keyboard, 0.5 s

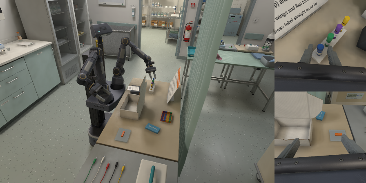R -216 721 1025, 82 53 -23, -19 -12 -97, 110. L 199 848 1579, 29 67 -68, -92 0 -39, 38. Base. Camera 1771, 1 55 84, 100 -3 0

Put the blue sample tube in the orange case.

L> d1 f1 s1 x38
